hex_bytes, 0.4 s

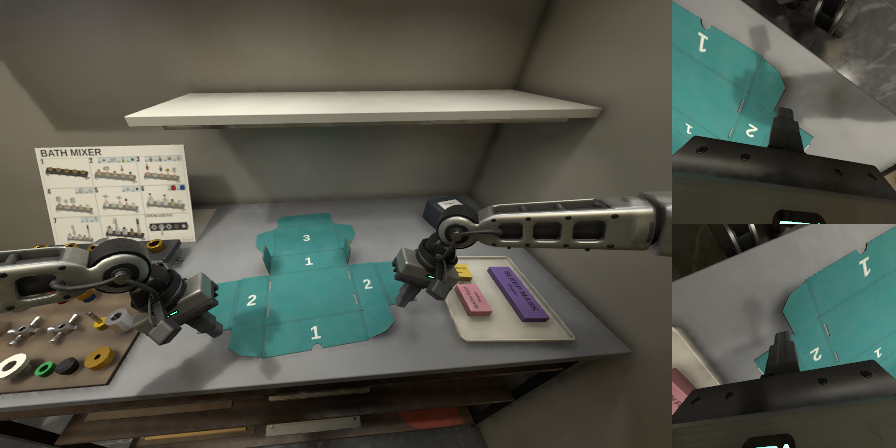R 144 433 284, -29 96 -5, -95 -29 9, 0. L -238 434 220, 29 96 5, -87 28 -40, 0. Base. Head -8 38. Camera 1293, 0 62 79, 100 0 0

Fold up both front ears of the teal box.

7EA7BB9B672583B816FFF7F484C9AF8DC8377E0FFC800800800800800
